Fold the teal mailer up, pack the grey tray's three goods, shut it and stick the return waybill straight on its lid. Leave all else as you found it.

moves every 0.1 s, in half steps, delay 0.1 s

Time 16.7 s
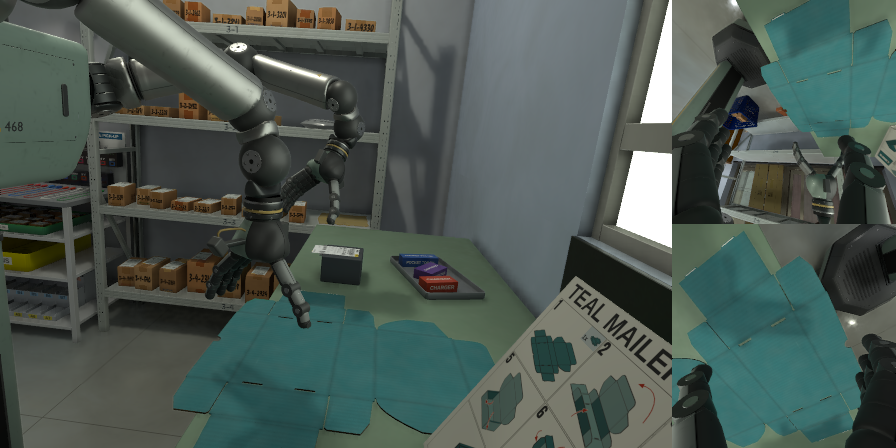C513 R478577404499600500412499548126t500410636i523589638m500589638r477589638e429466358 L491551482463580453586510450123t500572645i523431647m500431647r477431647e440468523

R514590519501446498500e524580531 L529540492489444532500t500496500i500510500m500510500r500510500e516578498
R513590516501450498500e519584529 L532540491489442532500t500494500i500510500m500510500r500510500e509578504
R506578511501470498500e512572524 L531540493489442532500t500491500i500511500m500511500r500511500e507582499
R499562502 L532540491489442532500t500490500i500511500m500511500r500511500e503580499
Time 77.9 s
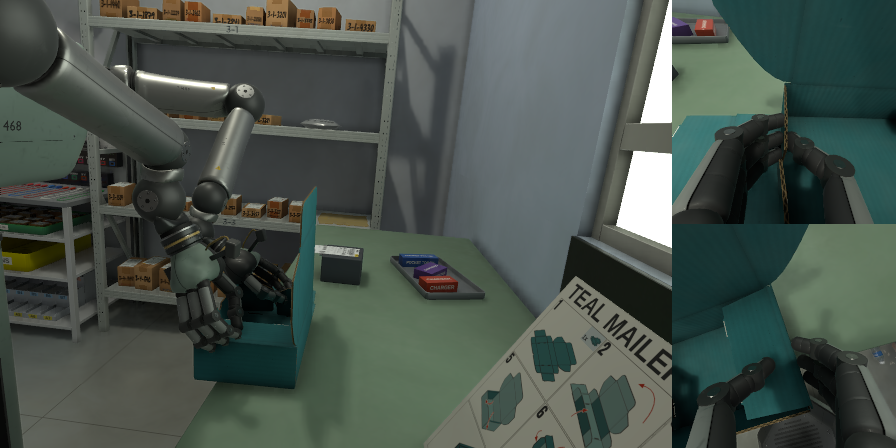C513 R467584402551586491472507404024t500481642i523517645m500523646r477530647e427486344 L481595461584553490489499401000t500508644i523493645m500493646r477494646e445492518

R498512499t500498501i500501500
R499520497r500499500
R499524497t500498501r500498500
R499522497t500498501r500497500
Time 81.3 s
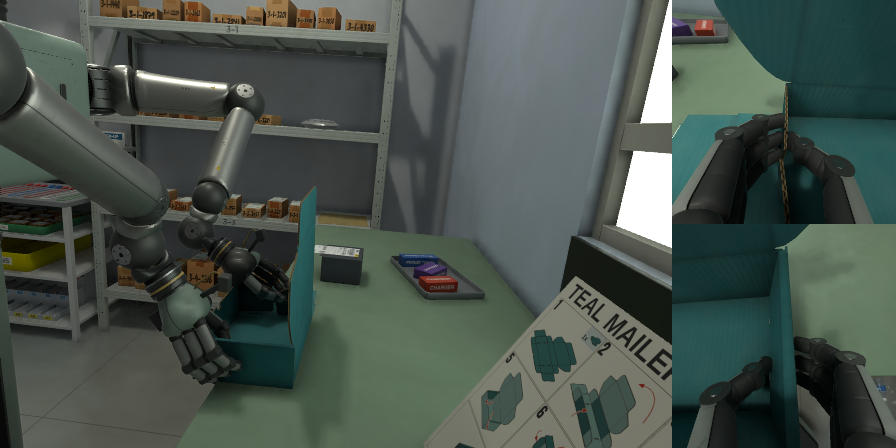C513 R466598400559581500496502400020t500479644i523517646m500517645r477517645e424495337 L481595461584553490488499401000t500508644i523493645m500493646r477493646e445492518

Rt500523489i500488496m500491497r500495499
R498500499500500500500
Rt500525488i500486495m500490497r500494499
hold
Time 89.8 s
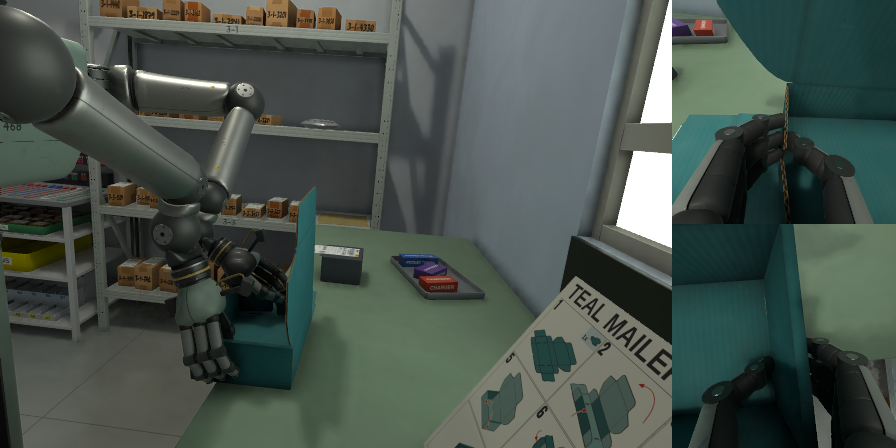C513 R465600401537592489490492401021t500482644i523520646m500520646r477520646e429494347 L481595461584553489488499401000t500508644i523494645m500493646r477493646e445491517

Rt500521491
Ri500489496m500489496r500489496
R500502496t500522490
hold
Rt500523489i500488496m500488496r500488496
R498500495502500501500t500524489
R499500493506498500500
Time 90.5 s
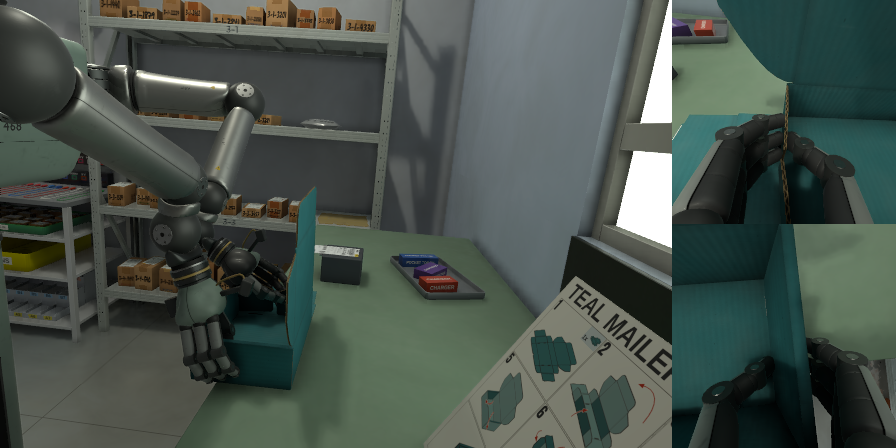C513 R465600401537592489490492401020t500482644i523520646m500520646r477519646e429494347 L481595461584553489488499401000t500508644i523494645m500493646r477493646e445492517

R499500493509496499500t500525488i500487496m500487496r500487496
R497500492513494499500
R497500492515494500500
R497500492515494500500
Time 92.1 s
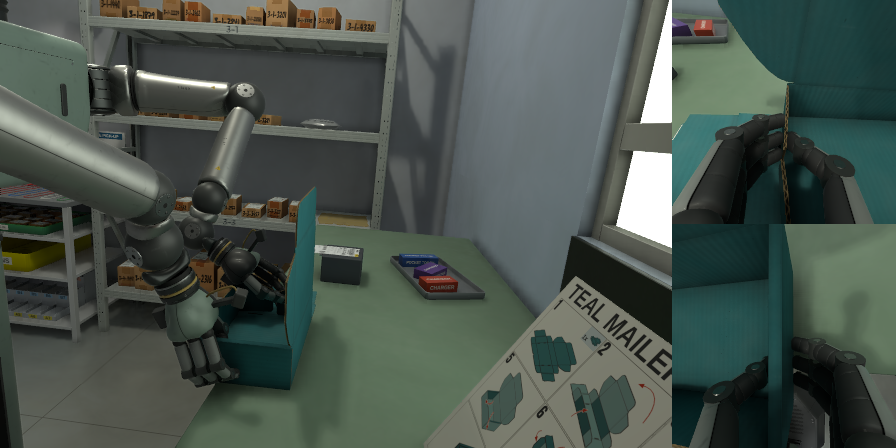C513 R465600400538591518501519402015t500482645i523516644m500515645r477515644e415497324 L481595461584553489488499401000t500508644i523494645m500493646r477493646e445491517

R497494492518492499500
R497494490516492498500
R497494490516494498500
hold
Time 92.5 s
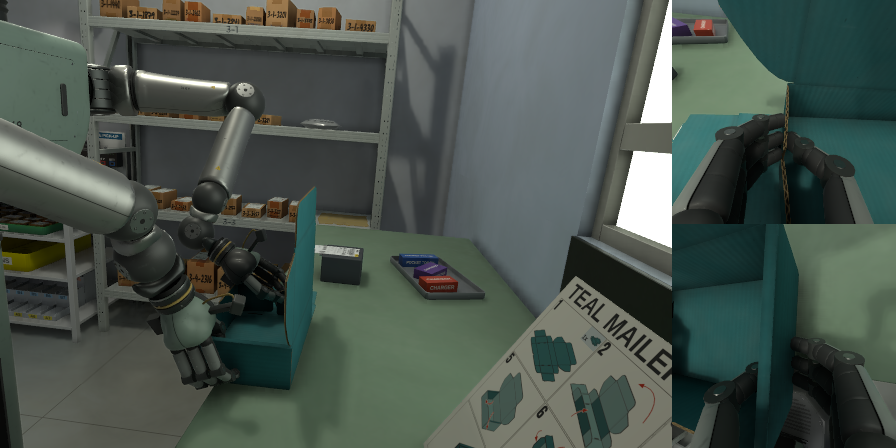C513 R465599399537588530506530405015t500482645i523515645m500515644r477514644e408498318 L481595461584553489488499401000t500508644i523494645m500493646r477493646e445491517

hold
R498496495503498499500
hold
hold
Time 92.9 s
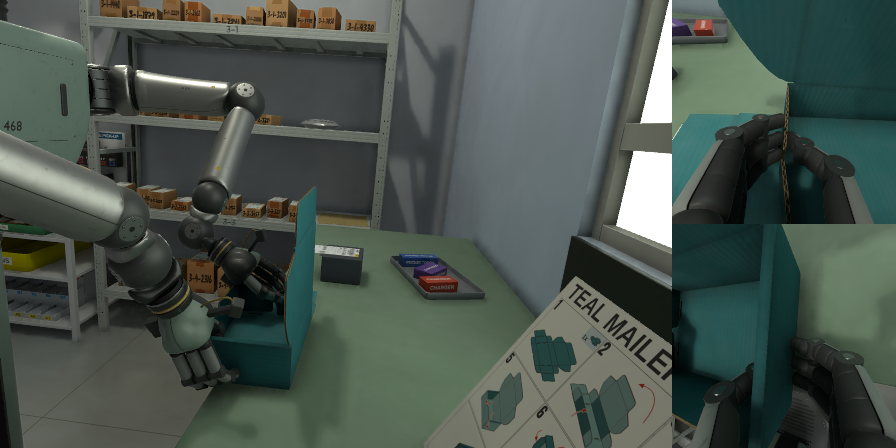C513 R464599399538586534507534406014t500482645i523515645m500514644r477514644e406499316 L481595461584553489488499401000t500508644i523494645m500493646r477493646e445491517

R499500497488506502500t500527486i500495499r500495499
R502506501473512502500e554484548
R503508503467512502500
R501510503466512504500
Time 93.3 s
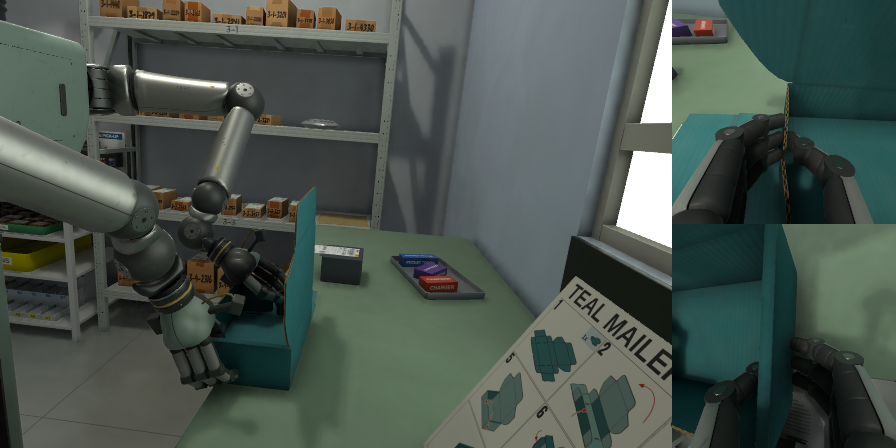C513 R464600399538589524503525403014t500483645i523515645m500515644r477515644e411497321 L481595461584553489488499401000t500508644i523494645m500493646r477493646e445491517

R502514501468514504500t500524487i500493497r500493497
R503516499469512503500
R502514494478508502500t500521490i500490497m500490497r500490497
R502514490487506501500
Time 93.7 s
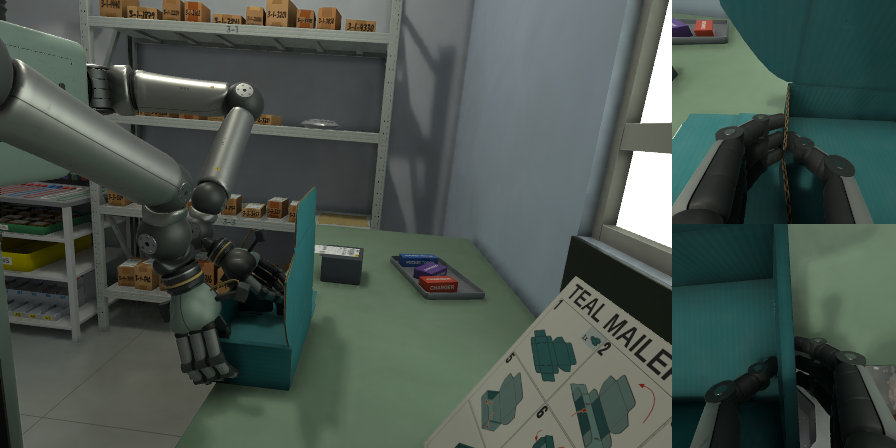C513 R465600400538593499494502400013t500487642i523518645m500517645r477517645e424495338 L481595461584553489488499401000t500508644i523494645m500493646r477493646e445492517

R500512485502500501500t500518491i500488496m500488495r500489496
R499510480515494500500t500519490m500489496r500490496
R500510478520492499500
R499508480520492499500
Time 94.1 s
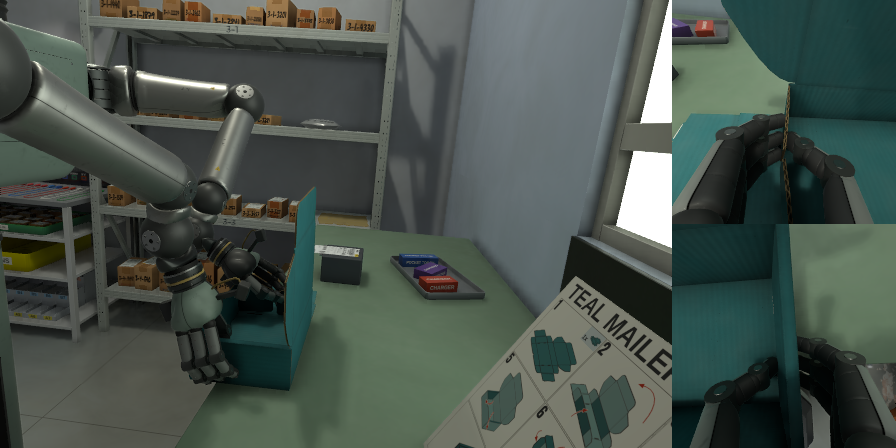C513 R465600400538592500494503400013t500486642i523517645m500517645r477517645e423495336 L481595461584553490489499401000t500508644i523494645m500493646r477493646e445492518

R499508480520492499500
R501508481520492499500
R500506483515494500500t500523489i500492498m500493498r500494499
R500506483513494499500
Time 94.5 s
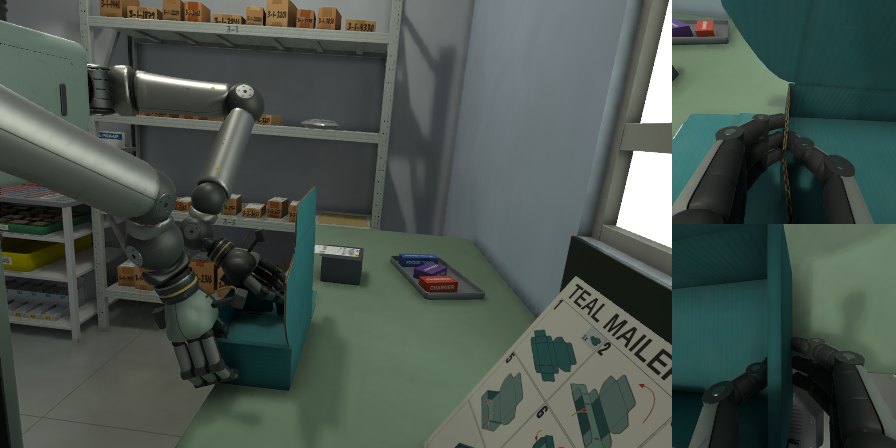C513 R465600399538591517500518402013t500484643i523515644m500514644r477514644e415497325 L481595461584553490489499401000t500508644i523494645m500493646r477493646e445492518

R500506485509496499500
Rt500526487i500494498m500495499r500496499
R501506487
hold
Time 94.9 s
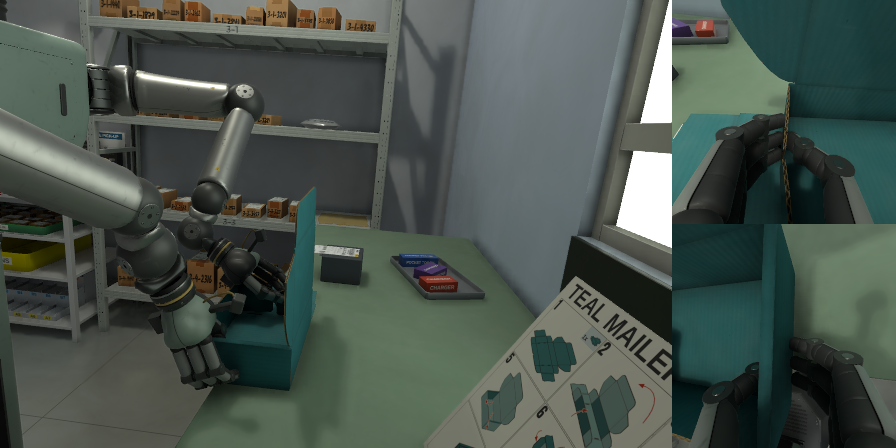C513 R465600399538589524503524403013t500483644i523514644m500514644r477513644e411498321 L481595461584553490489499401000t500508644i523494645m500493646r477493646e445492518

hold
R499504487503500499500
R497500486507498499500
R495498485509498499500
R496496483511496500500t500527486i500496499m500496499
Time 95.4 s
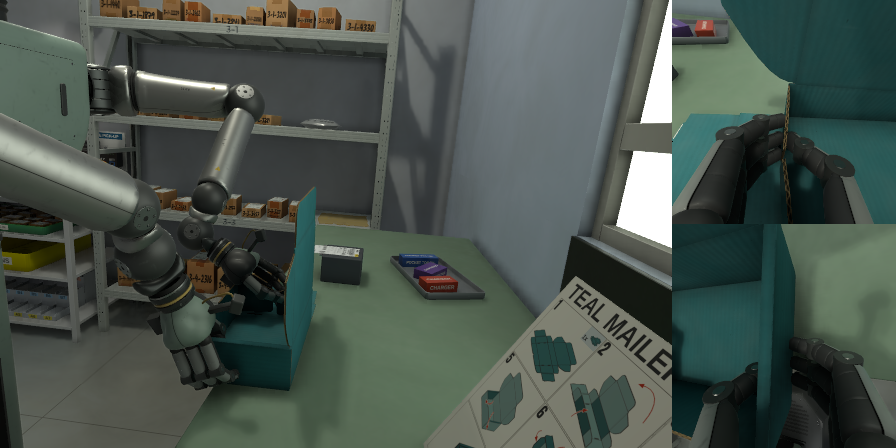C513 R465600398538589526504527404013t500483644i523514644m500514644r477514644e409498319 L481595461584553490488499401000t500508644i523494645m500493646r477493646e445492518

R498496484511496500500
R498494484511496500500t500527485
R497494486507498499500
hold
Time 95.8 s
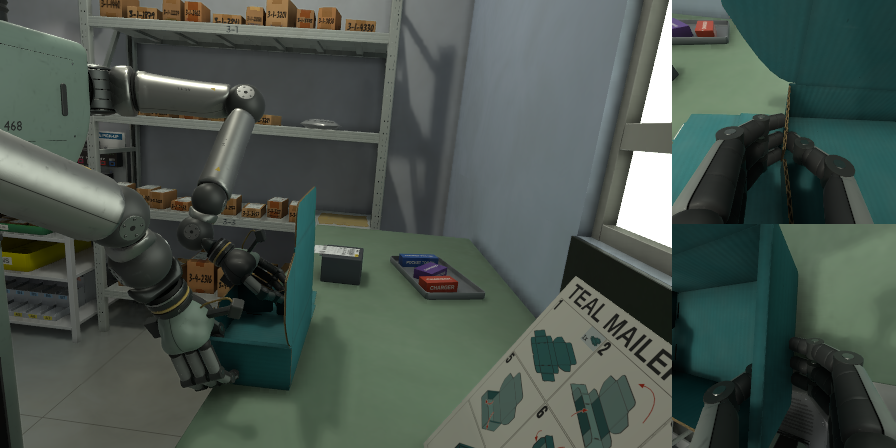C513 R464599398537587533506534406013t500483644i523514644m500514644r477514644e405499315 L481595461584553490489499401000t500508644i523494645m500493646r477493646e445493518

Rt500527485
hold
L498498499500500500500
R497498490
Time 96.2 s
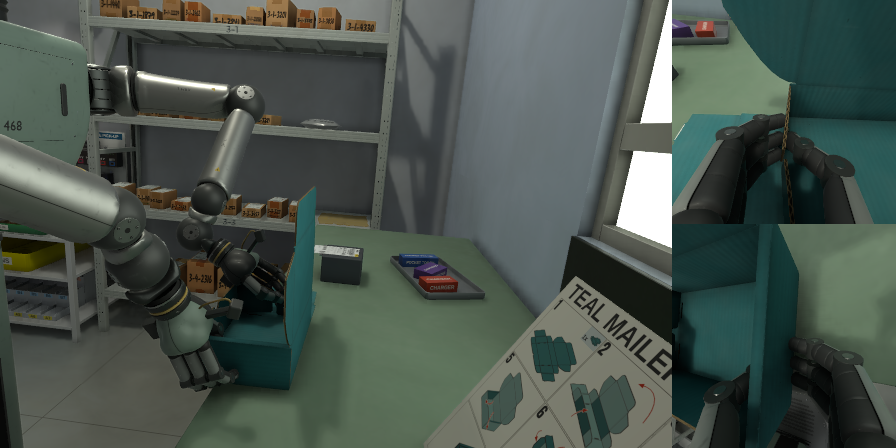C513 R464599397538586534507534406012t500484644i523514644m500514644r477514644e405499315 L481595461584553490489499401000t500508644i523494645m500493646r477493646e445493518

Rt500525486i500493498m500493498r500493498
Rt500521488i500491498m500491498r500491498
hold
L497498501
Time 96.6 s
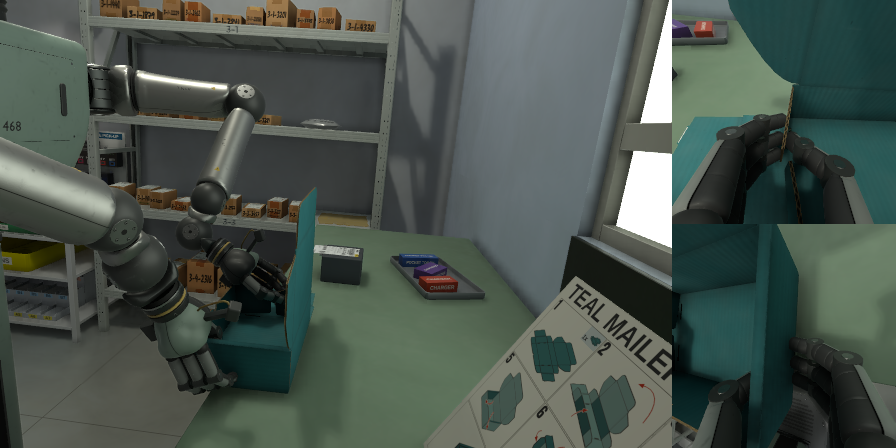C513 R464599396538586534506534406006t500490642i523514645m500514645r477514644e404499314 L481595460584552490488499401000t500508644i523495645m500493646r477492646e445492517

hold
hold
L499500502
hold
R499498504t500512494i500495499m500495499r500495499 L499502502t500488494i500505498m500507497r500507497
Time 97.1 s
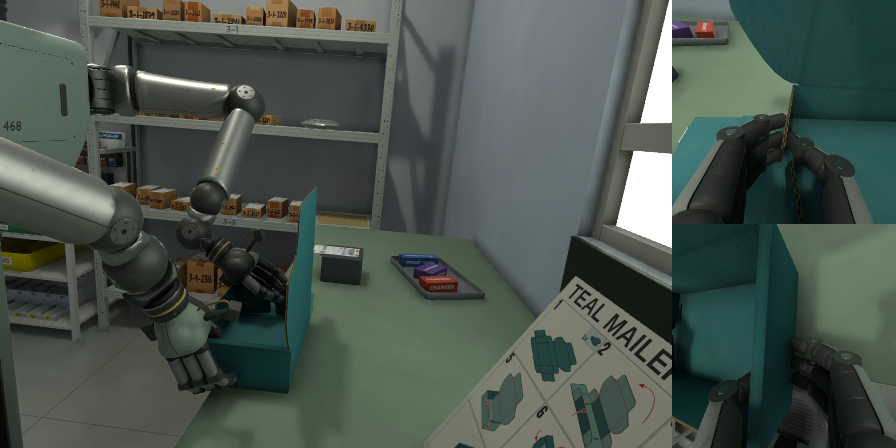C513 R464599396538586534506534406006t500490642i523514645m500514645r477514645e404499314 L481595460585552490489499401000t500508644i523495645m500493646r477492646e445493518

R497498507500500500500t500501500i500499500m500499500r500499500 L501510503500498500500t500499500i500501500m500501500r500501500
R498498510498500499500t500499500i500501500m500501500r500501500 L503512503503498499500t500501500i500499500m500499500r500499500
R500498511494502500500
R501498513491504501500t500499500i500501500 L502494501t500501500i500499500m500499500r500499500
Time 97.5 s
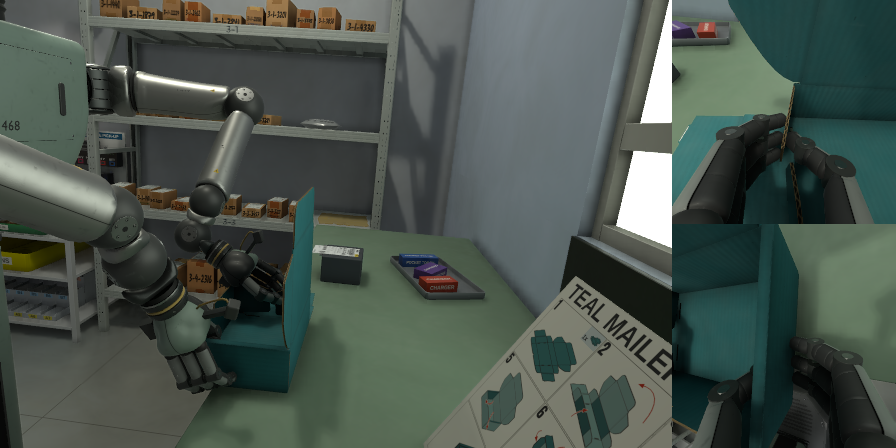C513 R464599396538587532506532406010t500488643i523515646m500516645r477516645e405499315 L481596460585552491489500401000t500510645i523493645m500492646r477490647e445494518

R501498513491504501500t500499499m500500499r500500499 L496466499499502502500i500499500m500499500r500499500
R497498512488504502500t500496500i500503500m500504500r500503500 L490450492503506508500t500504500i500496500m500495500r500496500
R496498509484506502500t500492501i500506500m500507501r500507501 L488448482509514514500t500509500i500490500m500491500r500492500
R497498507482508501500t500491501i500507500m500506501 L487454478513520520500t500512500i500487501m500489500r500490500e483504549
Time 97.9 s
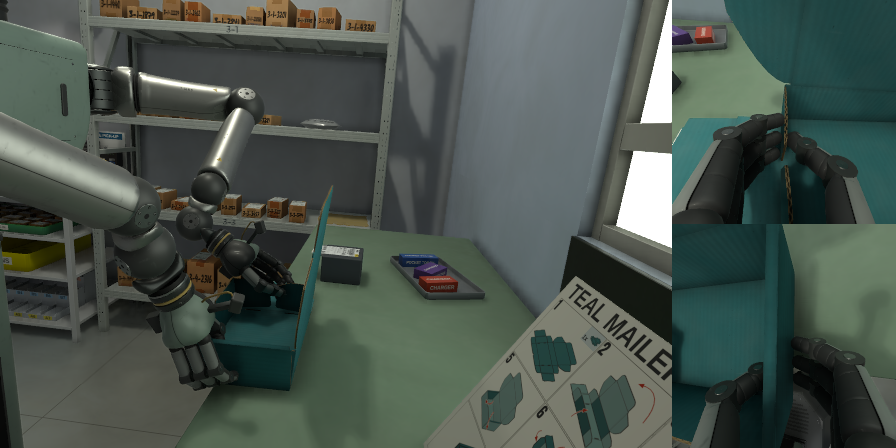C513 R464599398538589524503524403014t500486643i523518646m500518645r477518645e410498319 L480589459582556489486502401006t500512645i523490646m500489646r477488647e443494525

R500500504480508501500t500492502i500503501m500503501r500504501 L490458472515524521500t500511500i500488501m500490500r500490500e490492526
R500502504478508502500r500501501 L490466472517524522500m500493500e499480504
R499504504478508502500 L492474471517522522500
R498506506480508501500r500499500 L491486473516522524500
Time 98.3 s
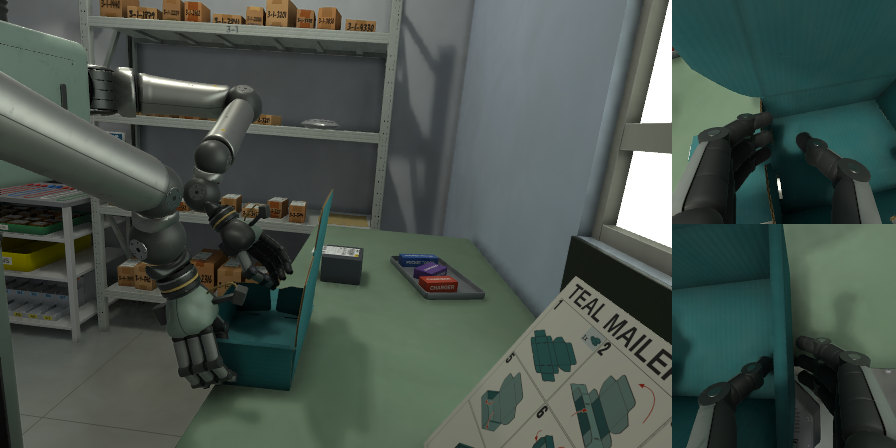C513 R464599399538592508496510401027t500478645i523522647m500522646r477523646e418496329 L478581453569570483468509406028t500524645i523478647m500478646r477478647e441492532

R499506504482508501500t500499500 L493492475516522524500
R499504504487506501500 L494498476516524524500
R497504501492504499500 L497504480516522524500
R498504499496502500500t500499500 L498508478515522523500
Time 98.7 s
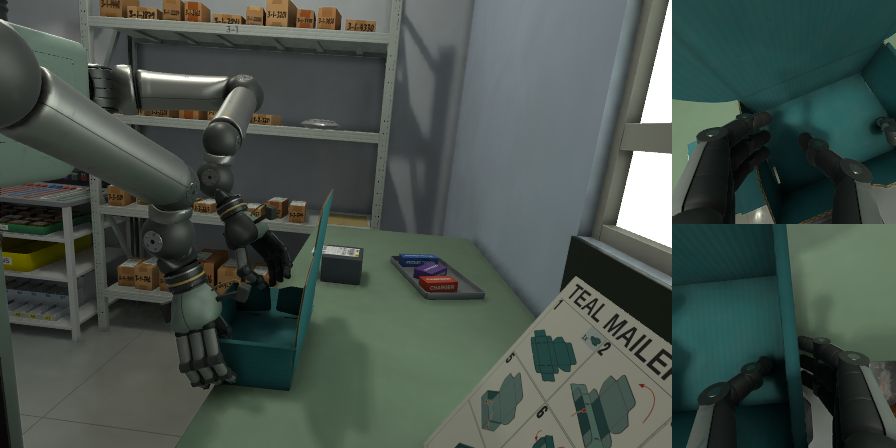C513 R464601400538593495492498400027t500478645i523522647m500522646r477522646e425496340 L476581448552584482450513414030t500525645i523477647m500477646r477477647e442486527

R496504499497500501500 L497512475515522523500
Rt500498501 L499516476516524524500
L500516478516524524500
L497518481515522521500
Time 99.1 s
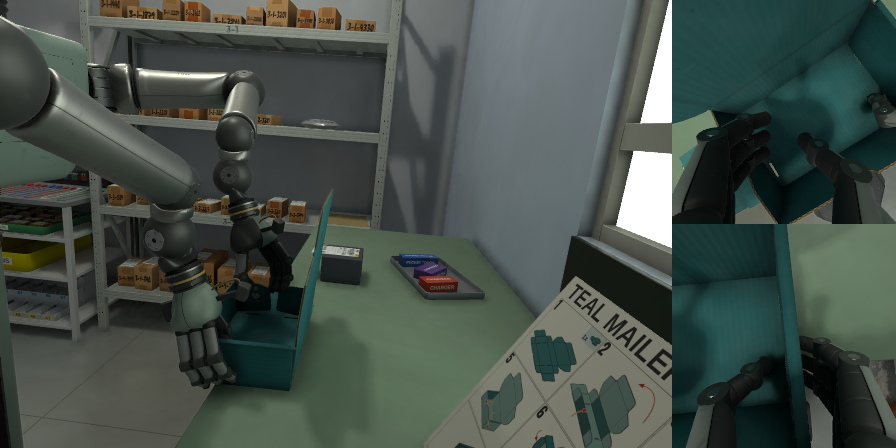C513 R464601400538592494491497400027t500477644i523522647m500522646r477522646e426496341 L476584443533593486434512426030t500525645i523477647m500477646r477477647e444484520

Rt500498501 L497524480515522521500
L499534480516522524500
Rt500498501 L499546482516522524500
Rt500497501 L500554485513522520500
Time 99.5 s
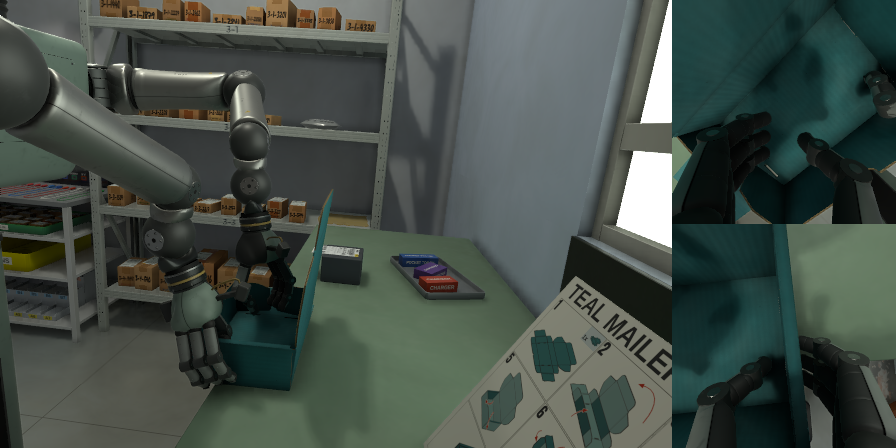C513 R464601400538592494491497400028t500477645i523522647m500522646r477522646e426496341 L476591438514599493420507440030t500525645i523477647m500477646r477477647e447486508

L498554488510518517500
L500548494508512512500
L499540497
L497528501
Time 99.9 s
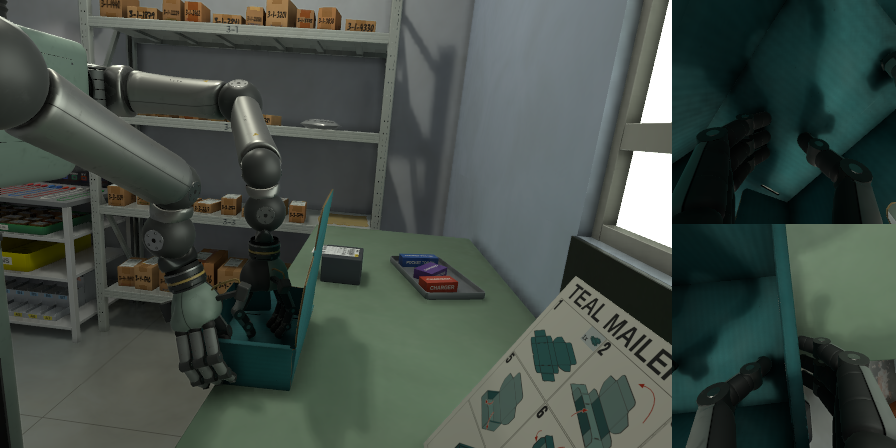C513 R464601400538592494491497400028t500477645i523522647m500522646r477522646e426496341 L476602436502600500413501450030t500525644i523477647m500477646r477477646e447492495

L497524501500500500500
Rt500498501 Lt500499500i500501500m500501500
Lt500495500i500503500m500503500r500502500
Lt500491498i500505499m500505499r500505499
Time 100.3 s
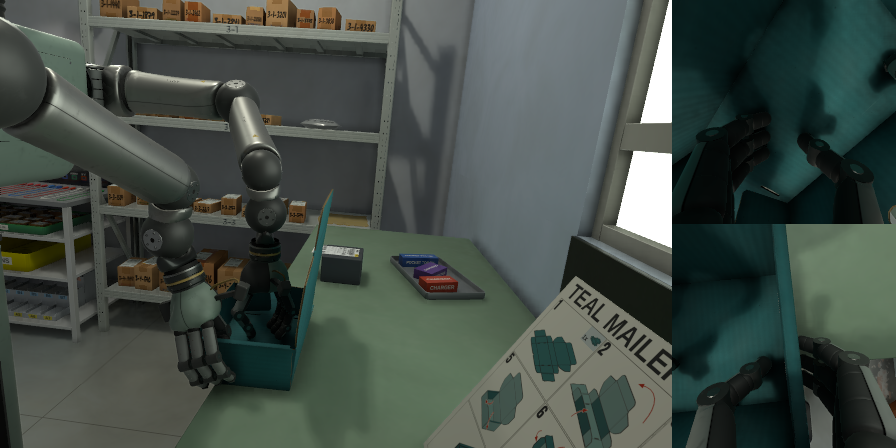C513 R464601400538592494491497400028t500476645i523522647m500522646r477522646e426496341 L476602436501600500413501450030t500525644i523477646m500477646r477477646e447493494

R501504498t500502500i500497500m500497500r500497500 Lt500487497i500507499m500507499r500506499
R501502496499498502500t500505500i500495500m500495500r500496500 Lt500488497
R501500492i500495500r500496500 Lt500492499m500504500
R499498491t500505500i500495500m500495500r500496500 Lt500499501i500500501m500500501r500501501
R497498490t500505500i500495500m500495500r500496500 Lt500504501i500498501m500498501r500498501
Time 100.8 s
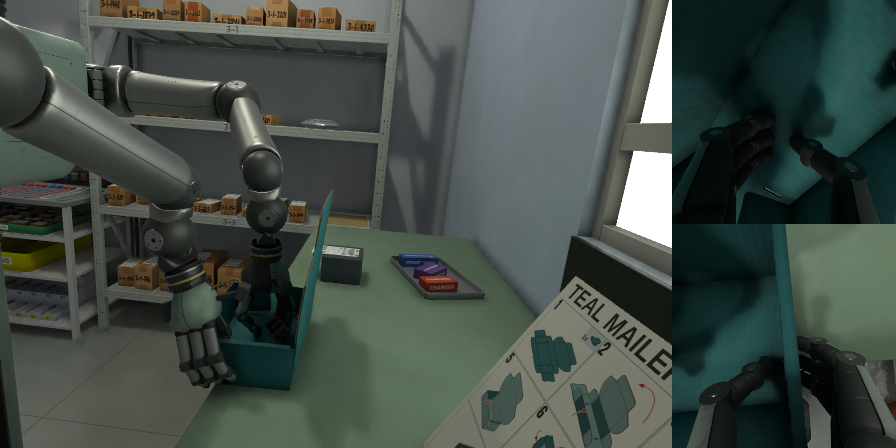C513 R464600399537593494492497400022t500479645i523518647m500519646r477519646e426496341 L476602436502600500413502450014t500515642i523483645m500483644r477482644e447493494

R497498490t500505500i500495500m500495500r500496500 Lt500506502i500497501m500497501r500498502
R499500491t500505500i500495500m500495500r500496500 Lr500497502
R499500491t500505500i500494500m500495500r500496500 Lt500507503i500496502m500496502
R499498491503498499500t500500499i500494500m500495500r500496500 Lt500508503r500497502
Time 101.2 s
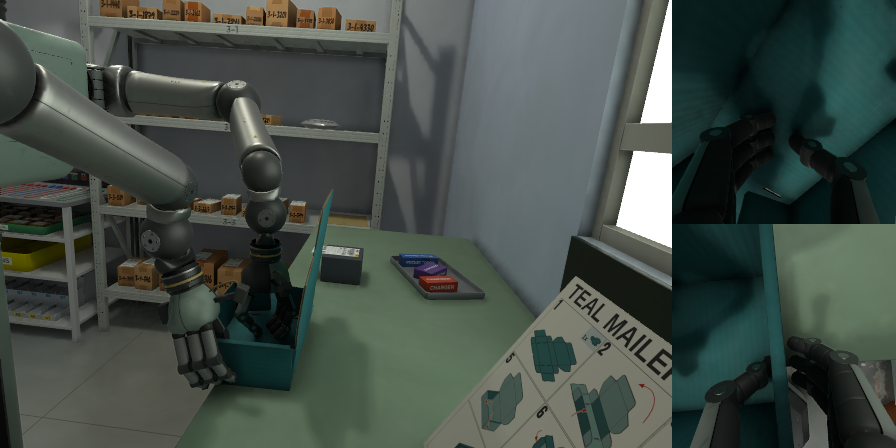C513 R464600397537593494492497400012t500483645i523512647m500513647r477514646e425495339 L476602436503600501413503450015t500515641i523482645m500482644r477481644e447493494

R498498488504498500500t500500499i500494500m500495500r500495500 Lm500496502
R499498487509496499500i500495500m500495500r500495500 Lt500508503i500496502r500496502
R500496489513494499500m500495500r500495500 Lt500508503
R498494488518492499500t500503499r500495500 Lm500496502
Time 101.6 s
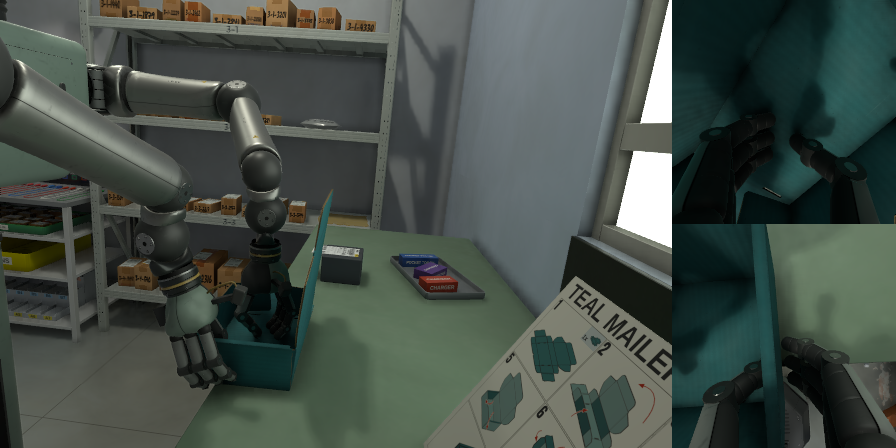C513 R464600396538593498494501400010t500479646i523506647m500507647r477509647e422495334 L476602436503600501413502450016t500515642i523482645m500482645r477481644e447493494

R498492488520492499500t500507498i500498499m500499500r500500499 Lt500509503
R499492491516494498500t500516494i500494497m500496498r500497498
R500494494509496499500t500526489i500490495m500492495r500493496
Rt500532484i500488494m500489494r500489495
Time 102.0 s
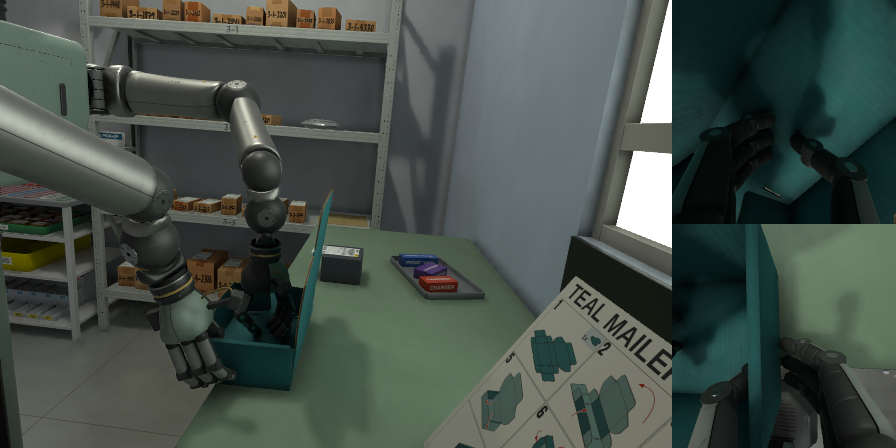C513 R464599395538592512499513401009t500477647i523502646m500504646r477506646e414496324 L476602436503600501413502450017t500516642i523482645m500482645r477481645e447493494

Ri500489494
Rt500530485i500488494
Rr500494497 L498500499500500500500
hold
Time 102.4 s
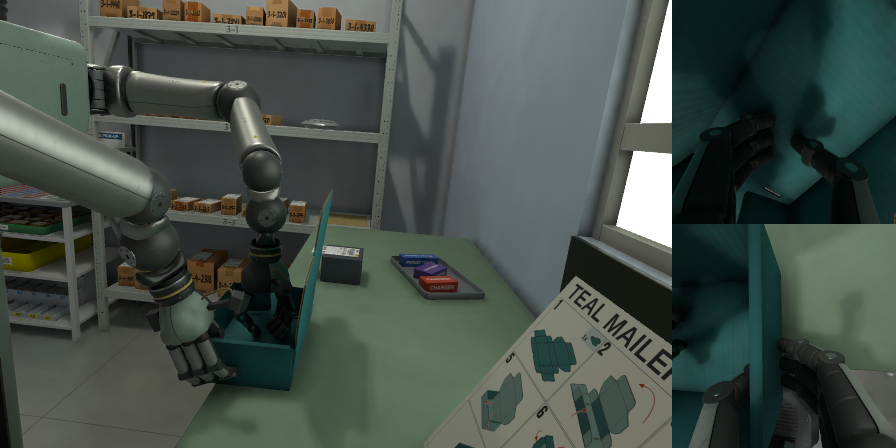C513 R464599395538592513500515401004t500480646i523501645m500501644r477501644e414496323 L476602436502600500413502450017t500516642i523482645m500482645r477481644e447493494

Rm500491496 Lm500497501
Li500498500
hold
hold
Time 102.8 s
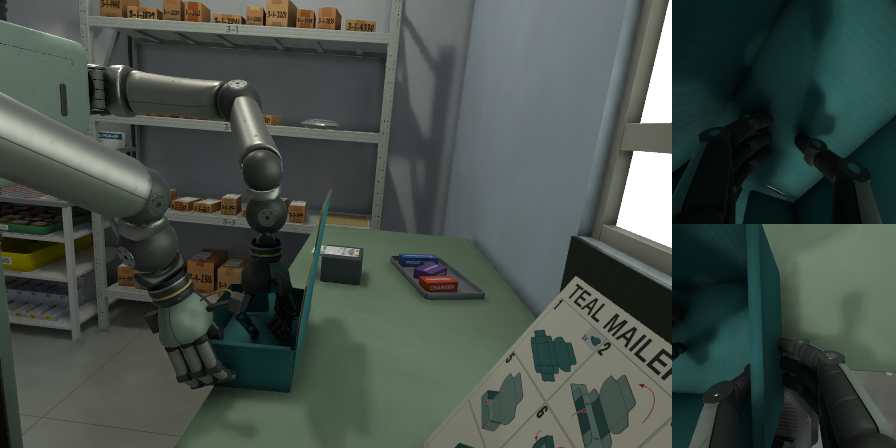C513 R464599394538592513499514401004t500480646i523501645m500502645r477502644e413496323 L476602435502600500413502450025t500521644i523478646m500479646r477478646e447493493

L499498502500500500500
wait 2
L497500503
Rm500490495r500491496 L497498501
hold
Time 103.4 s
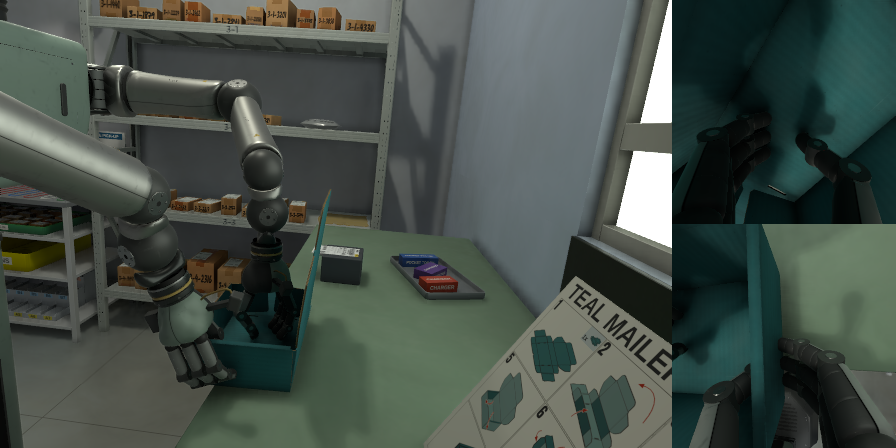C513 R464599394538592513499514401004t500481646i523501645m500502645r477502644e413496323 L477602435502600500413502450027t500523644i523477646m500477647r477478646e447492494

hold
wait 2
R497498514497502486500 L494512504
R497498523494502472500 L491518505498500499500t500502500i500499500m500498500r500498500
R496496526492502467500t500527486i500485492 L491486505494498500500t500505501i500497500m500497500r500497500
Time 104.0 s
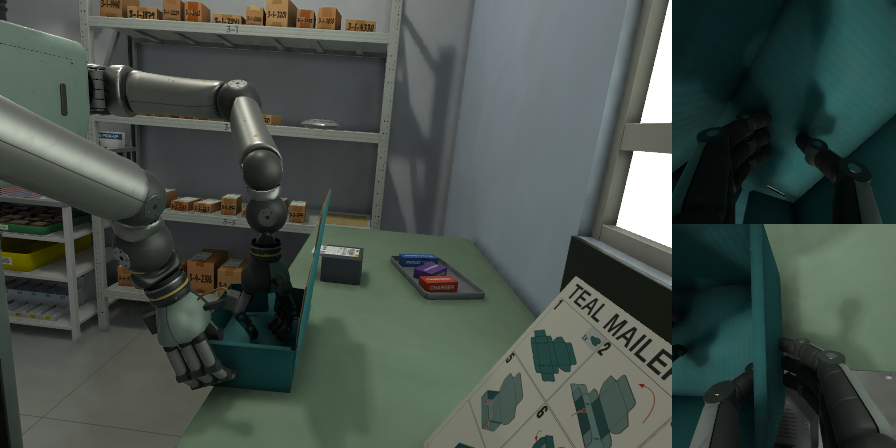C513 R464599394544589510499512401003t500482645i523503646m500503645r477503644e413496323 L476602435502600500413502450028t500522644i523477646m500477646r477477646e447493494

R498496527493502469500i500483491m500487494 L492450503490496498500
R498496516496502479500 L495430502479494494500i500497500m500498500r500498500
Rt500526487r500487494 L494428500471492493500m500499500
L494436493467492491500i500499500
